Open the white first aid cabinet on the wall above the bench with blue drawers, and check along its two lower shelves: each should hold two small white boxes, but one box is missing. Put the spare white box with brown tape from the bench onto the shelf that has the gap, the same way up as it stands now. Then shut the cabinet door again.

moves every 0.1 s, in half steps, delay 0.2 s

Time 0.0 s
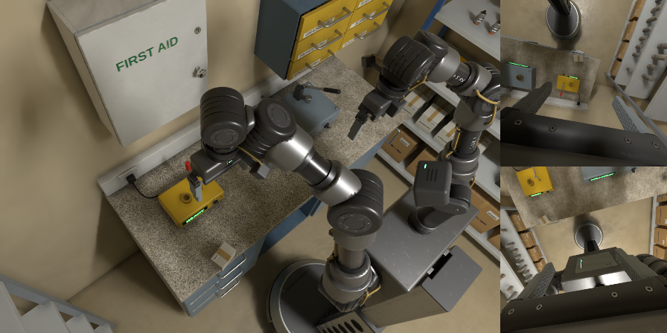C560 R590669382500600500576500565110e657646397 L500662334500600500424500435110e565645318

hold
L503506492497498499500
L506516482493498494500
L512534462486494488500e514502522
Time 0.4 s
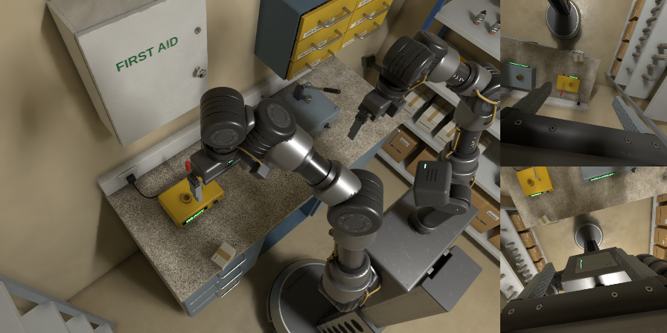C560 R590669382500600500576500565110e657646397 L500662334500600500424500435110e565645318

L517554441480492482500e517508541
L524566427476490480500
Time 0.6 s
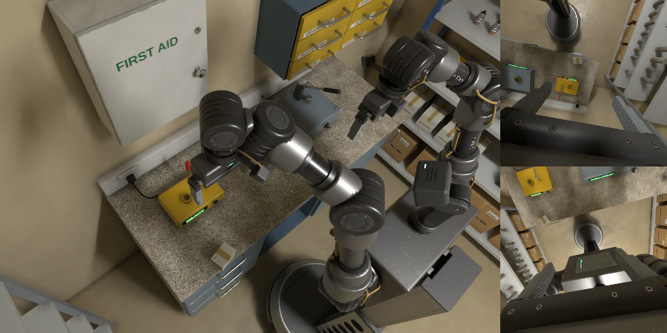C560 R590669382500600500576500565110e656646397 L501664332502600497425500434110e566645318

L530572420475490478500
L535574414478488474500
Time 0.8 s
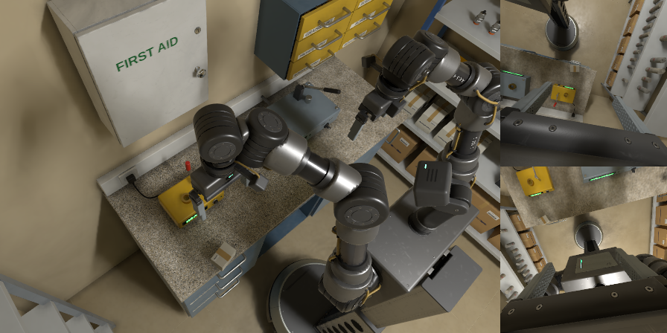C560 R590669382500600500576500565110e656646397 L504672323511599488428500431110e569646323

L541574411485488474500
L546570413489490474500
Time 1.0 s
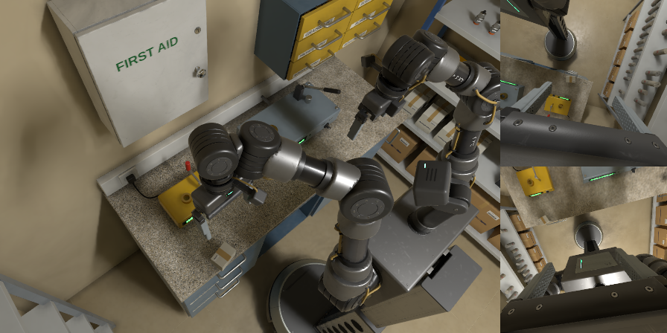C560 R590669383500600500576500565110e656646397 L506678317518597483430500429110e570646325

L551570416494490474500e508500508
L557566420499490477500
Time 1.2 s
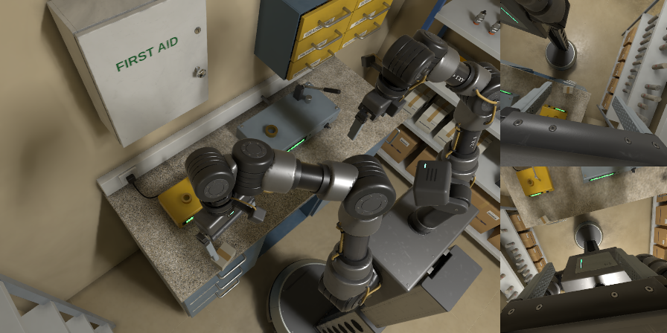C560 R590669382500600500576500565110e656646397 L510685309527594480433503426110e571647327

L565566423502488478500
L574560428501488476500
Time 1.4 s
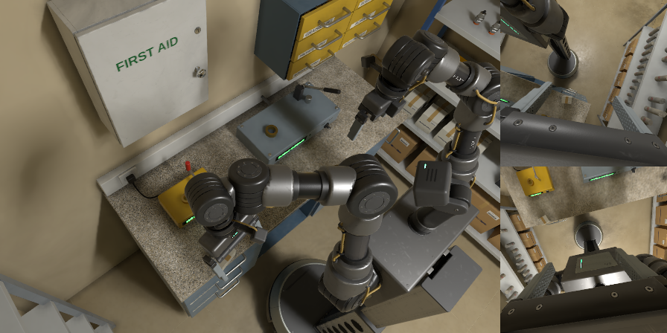C560 R590669382500600500576500565110e656646397 L516692300536591480436508423110e571647328

L580554432502488473500
L589546439502488473500
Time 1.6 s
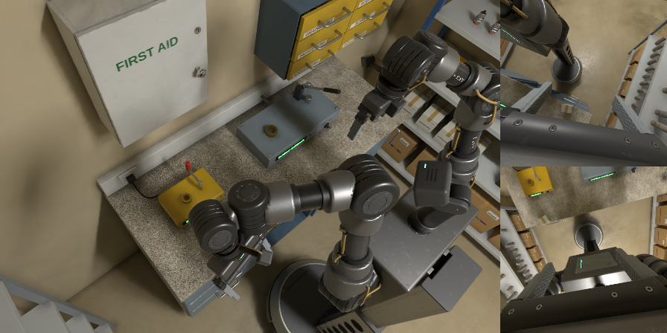C560 R590669382500600500576500565110e656646397 L523699293544588482440514421110e572646327

L597540451500488474500
L602528468498488475500
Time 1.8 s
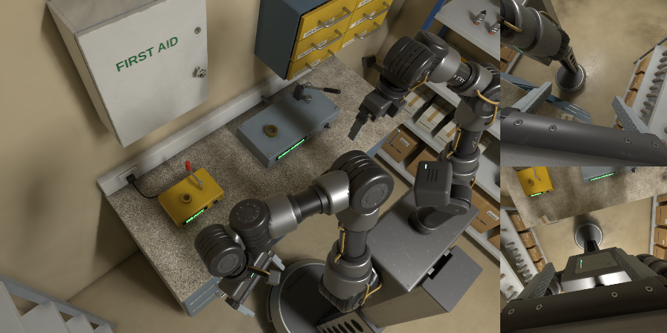C560 R590669382500600500576500565110e657646397 L531704286553584486445520419110e570648331

L599514487498488479500
L591504501497488482500
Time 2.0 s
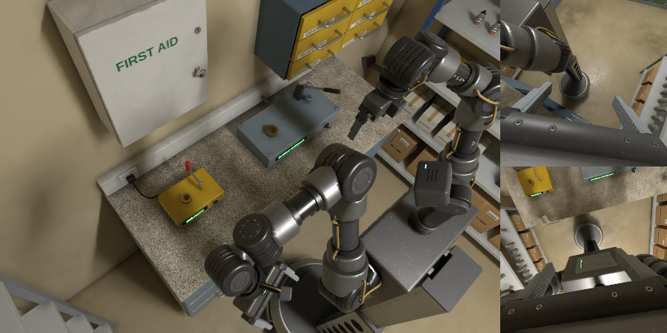C560 R590669382500600500576500565110e657646397 L541708281560579489451525416110e565653339

L579496512498488486500e344672574
L566492522502486488500e329684526
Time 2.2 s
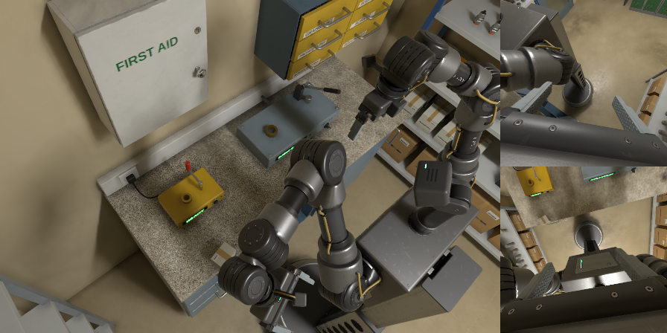C560 R590669382500600500576500565110e657646397 L551709280566575492457528414110e555664351

L558490525502486490500e308700461
L549488529502486490500e297712394
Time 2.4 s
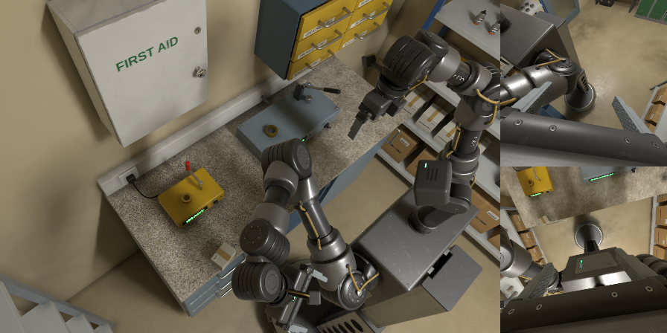C560 R590669383500600500576500565110e657646397 L559708282569572495462530413110e539680359

L536486535502486490500e317696332
L527486539501486493500
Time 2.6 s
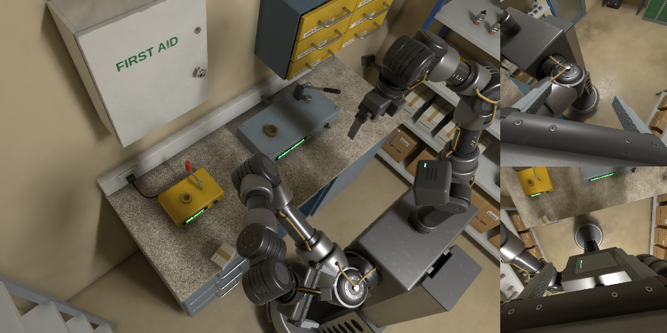C560 R590669383500600500576500565110e657646397 L565708285571571499467532411110e522697357

L525488539502486495500e400608262
L526486541504486494500e439560272
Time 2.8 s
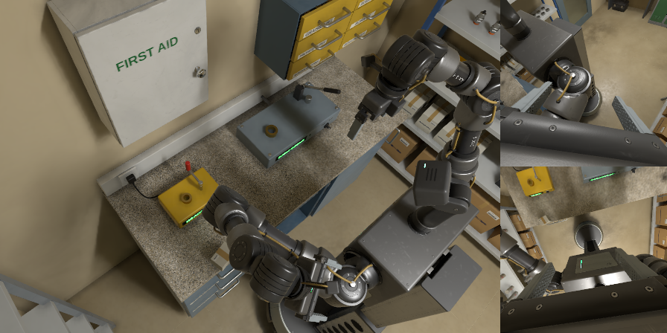C560 R590669383500600500576500565110e657646397 L568706289572569503471533410110e504717342

L523486549507484495500
L517486560508482494500
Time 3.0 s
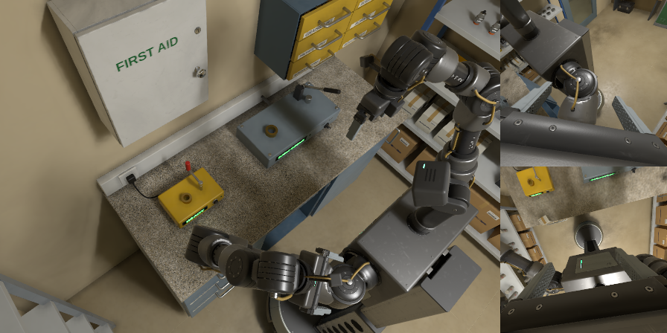C560 R589669382500600500576500565110e656646397 L570705293573569506476534409110e493728320

L508486566511480495500
L500488572514478496500
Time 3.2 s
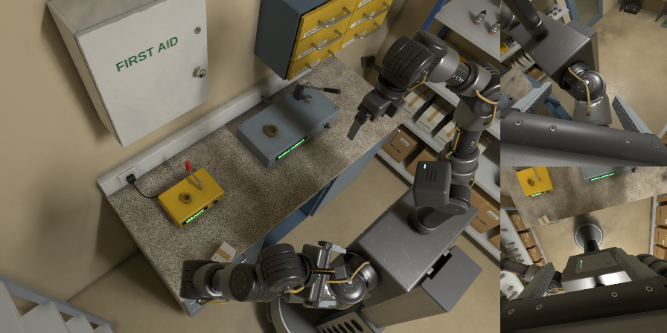C560 R590669382500600500576500565110e656646397 L572704298573568511480536409110e490731298

L488488592518472497500
L477490611523468499500
